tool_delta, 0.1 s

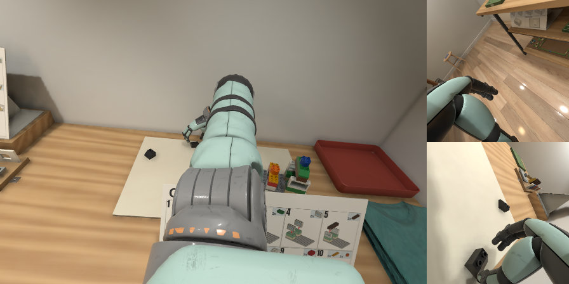R -16 540 688, -7 98 19, -95 0 -32, 43, tips 13 12 105, 20 67 105, 5 67 105. L -272 536 -213, 9 100 -1, 99 -9 -11, 81, tips 13 10 103, 18 -89 104, 3 -89 105. Base. Head -84 38. Camera 1393, 7 62 78, 99 -11 0

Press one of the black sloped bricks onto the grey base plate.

R503499516500500500496t500503500i500497500m500497500 L500500500 B500500500
